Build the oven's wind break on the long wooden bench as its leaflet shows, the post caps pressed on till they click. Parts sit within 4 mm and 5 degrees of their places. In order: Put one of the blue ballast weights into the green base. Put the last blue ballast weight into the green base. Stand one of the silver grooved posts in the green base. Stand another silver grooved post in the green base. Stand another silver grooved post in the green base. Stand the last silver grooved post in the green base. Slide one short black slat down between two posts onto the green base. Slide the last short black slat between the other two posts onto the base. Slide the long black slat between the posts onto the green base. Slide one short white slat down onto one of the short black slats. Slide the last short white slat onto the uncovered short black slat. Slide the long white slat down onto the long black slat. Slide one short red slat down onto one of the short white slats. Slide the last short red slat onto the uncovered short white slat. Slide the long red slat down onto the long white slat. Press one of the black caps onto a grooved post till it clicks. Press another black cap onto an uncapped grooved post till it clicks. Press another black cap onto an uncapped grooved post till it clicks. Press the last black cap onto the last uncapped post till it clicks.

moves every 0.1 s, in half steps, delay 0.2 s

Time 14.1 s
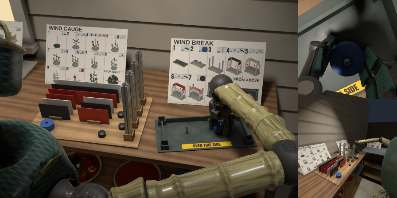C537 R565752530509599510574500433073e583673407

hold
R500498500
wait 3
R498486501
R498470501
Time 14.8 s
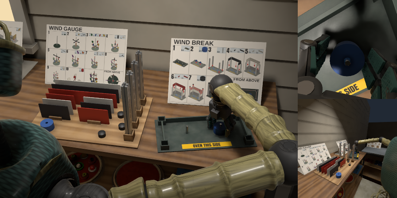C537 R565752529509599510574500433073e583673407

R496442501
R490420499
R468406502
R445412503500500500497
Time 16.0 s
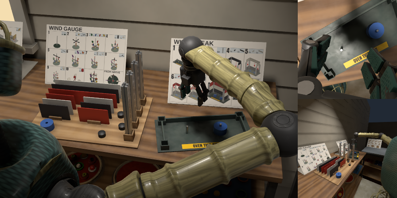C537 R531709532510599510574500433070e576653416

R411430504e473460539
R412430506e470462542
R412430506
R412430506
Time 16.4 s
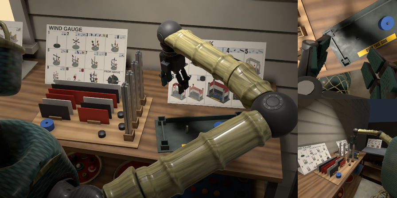C537 R510692533510599510574499433070e570643424

R410432505
R408440506
R401454506
R393468506500498500500
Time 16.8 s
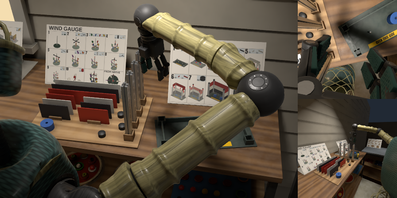C537 R494679534510599510574499433070e562633433

R389486507e451474559
R390502508
R393520509
R396534507
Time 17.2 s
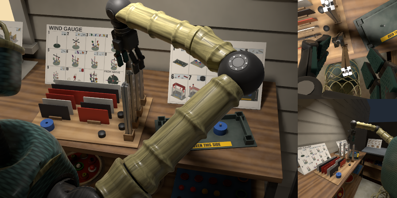C537 R470676536510599510574499433070e551626446

R400546504
R405556506
R408562506
R410564505
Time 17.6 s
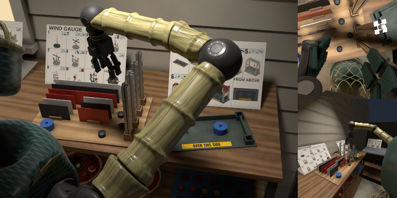C537 R449685537510599510574499433070e539625459

R410564505
R410564505
R410564505e440524562
R410564505
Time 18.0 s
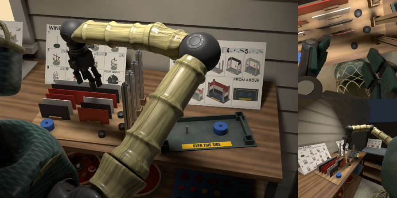C537 R429699538510599510574499433070e527627472

R410564505
R408564506
R408564506
R410564505
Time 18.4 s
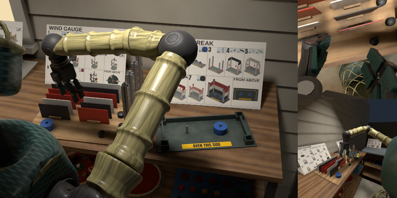C537 R410713539510599510574499433070e512632485

R410564505
R411562504
R418560504
R433558504
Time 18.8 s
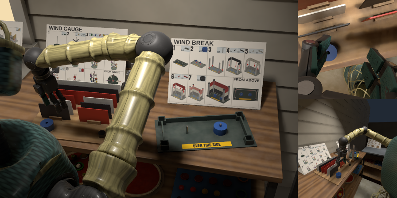C537 R391727540510599510574499433070e494638495

R459548503
R484532501
R498516501
hold
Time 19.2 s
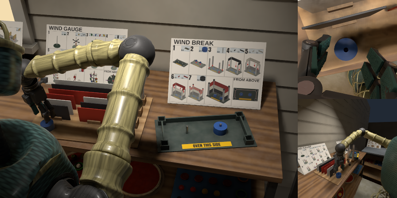C537 R381737541510599510574499433070e485644500

R500500500
hold
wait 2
R502500499
hold
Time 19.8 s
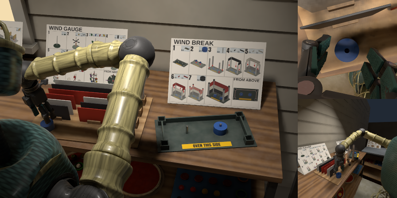C537 R381738541510599510575499433070e485644500

hold
hold
R500508500
R500518500
R502532499
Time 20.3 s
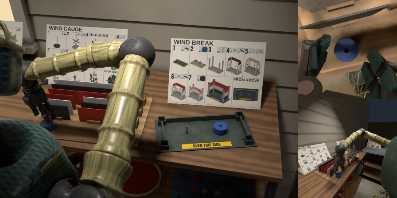C537 R381738541510599510575499433070e485644500

R500542500
R500544500
R500540500
R500530500
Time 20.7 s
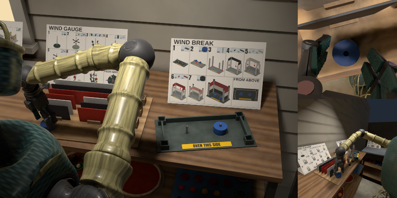C537 R381745541510599510575499433070e484648502

R499522498
R500512500
hold
hold
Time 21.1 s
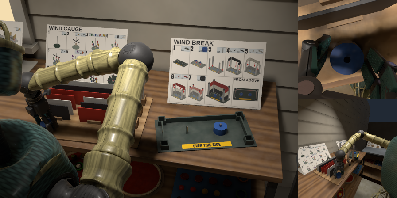C537 R381752541510599510575499433070e483651503

R499500498500500500460
R500500500500500500460
R500500500500500500460
R503500501500500500490
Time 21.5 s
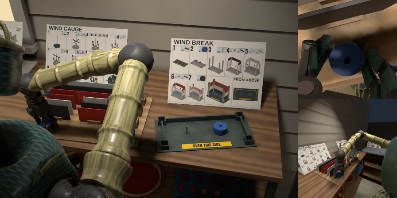C537 R381752541510599510575499433052e483651503

R502500499500500500490
R500500500500500500490
hold
hold
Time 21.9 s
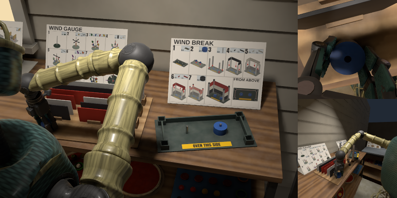C537 R381752541510599510575499433052e484651503

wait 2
R502488499
R504472499
R521446498
R538424496
R558414493
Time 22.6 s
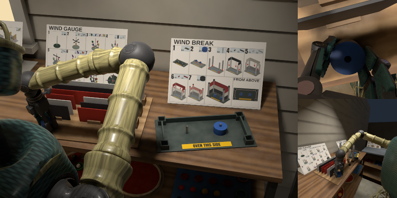C537 R383746541510599510575499433052e486648501

R569416492
R577420492
R582422493
R584424492
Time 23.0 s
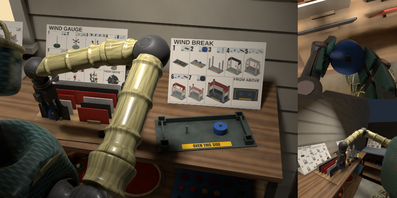C537 R397729539509599510575500433052e501639493

R584428492
R587428493
R588428492
R588428492
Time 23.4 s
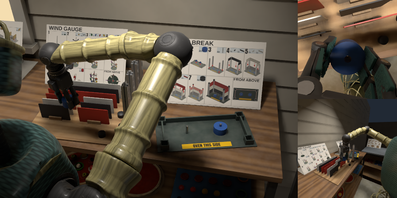C537 R415714538509599510575500433052e517632482

R587428493
R587428493
R587426493
R585428491
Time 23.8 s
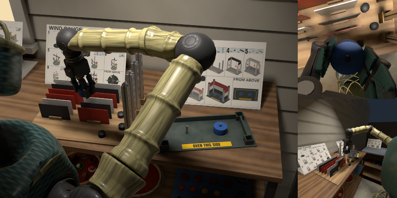C537 R436698536509599510575500433052e531627468

R585428491
R587428493e551494440
R587428493
R588430494
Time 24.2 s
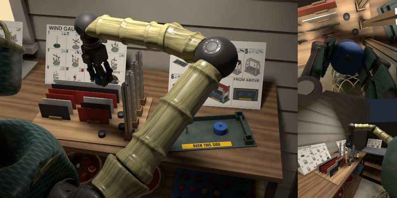C537 R452685534509599510575500433052e542625455

R589434493
R595458492
R602490490
R595530492
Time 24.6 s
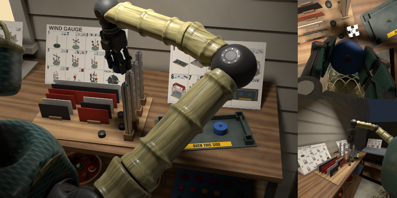C537 R471673533509599510575500433052e552624442

R582560493
R572576496
R569580495
R569580495e541556471
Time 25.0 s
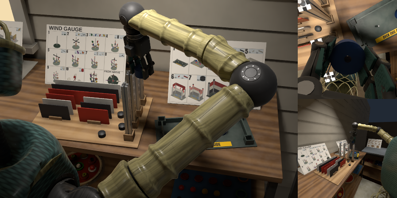C537 R490684531509599509575499433052e562633433

R569582492
R568582493
R568580493
R565578493
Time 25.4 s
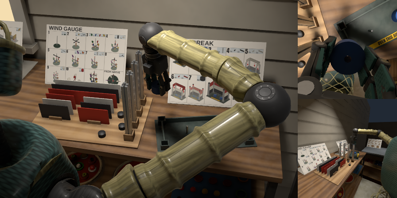C537 R505703530509599509575500433052e570645426

R568580493
R568580493
R567580492e523550470
R557574496
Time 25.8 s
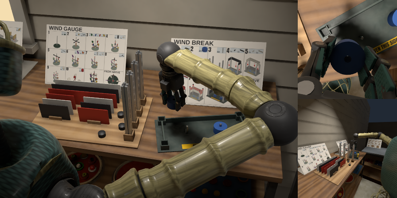C537 R520721529509599509575500433052e576654419

R548570497
R528552498
R511530498
R499512498
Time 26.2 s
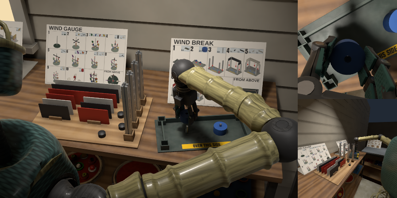C537 R531737528509599509575500433052e579663415

hold
hold
hold
hold
hold
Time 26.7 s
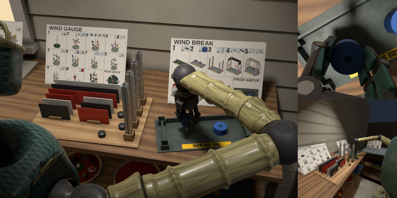C537 R531738528509599510575500433052e579663415

R497494499
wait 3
R496504498
R493514497
R496518498
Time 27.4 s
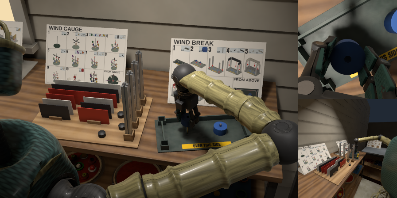C537 R530739527509599509575500433052e579663415

R497516499
R497512499
R497510499
hold
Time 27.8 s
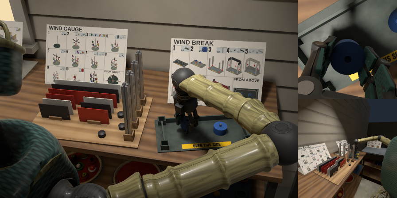C537 R530743527509599510575500433052e579665416

R499500498
hold
hold
R500506500
R500516500
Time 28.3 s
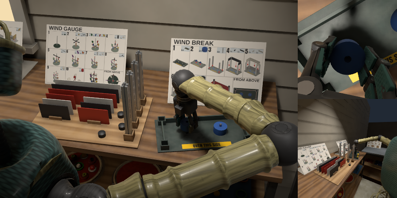C537 R530744527509599510575500433052e579665416

R500526500
R498528501e502520503
R497522499e503516501
R497514499
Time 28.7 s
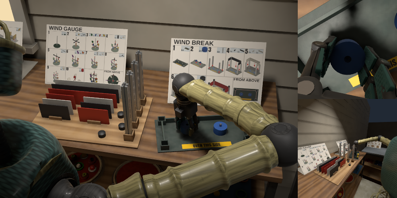C537 R530751527509599509575499433052e580668417

hold
hold
R500496500
hold
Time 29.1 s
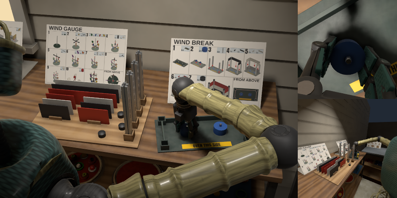C537 R530752527509599510575500433052e580669417

hold
hold
R499498498502500499521
hold
hold
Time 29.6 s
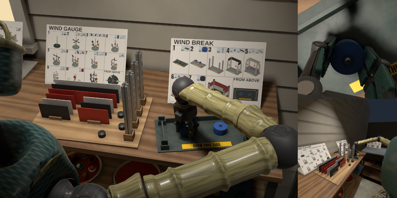C537 R530752527509599510575500433056e580669417

hold
R498500501
hold
hold
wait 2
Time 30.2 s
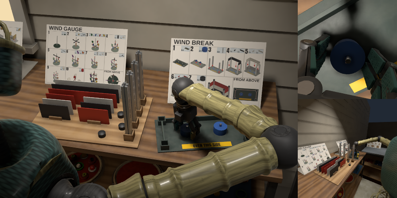C537 R530752527509599510575500433073e580669417

hold
R500500500
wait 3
R499486498
R497468499
R497440502
R493420507498500501474
R483414518498508501500e490468514
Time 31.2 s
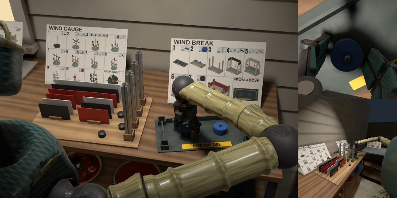C537 R530746527510599510575500433073e579666416

R471416529499518503500
R459420544498526504500
R451418552498530504500
R447416557498532504500
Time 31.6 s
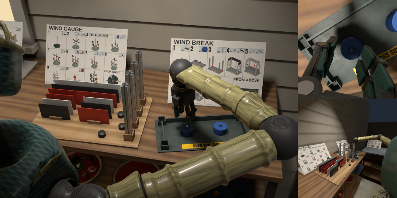C537 R524728533508599508566501425047e576658422

R447416557498532504500
R447416557499532503500
R447416557499532503500
R447416557499532506500e452464561
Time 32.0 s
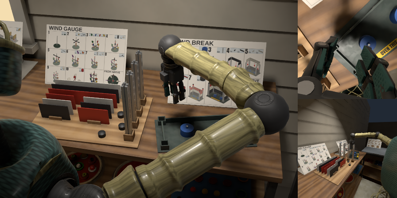C537 R513710545507600505547501412047e567648437

R447418557499532506500
R449418558499532503500
R448416556499532503500
R446416555501532504500
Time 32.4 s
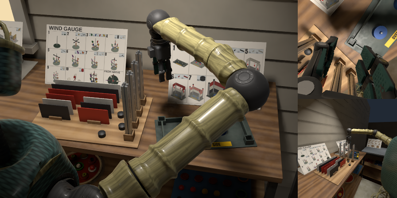C537 R502692558505600502524501403047e555639450

R448418556501532504500
R448420556498532504500
R448420556498532504500
R451436552499530503500
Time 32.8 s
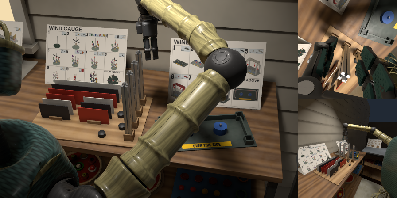C537 R491674570502600500500500400047e541630461

R458462545501528502500
R474518529501518502500
R488564515
R499568506
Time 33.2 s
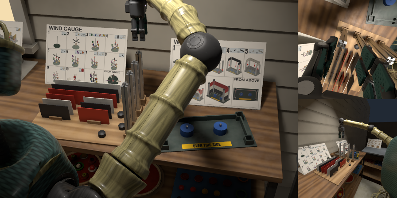C537 R483665579501600499482499402047e529627470

R501544502
R499516498
hold
hold
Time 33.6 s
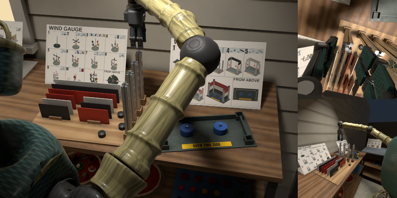C537 R482677580500600499481500402047e531631471

hold
R498514501
R498528501
R500542500
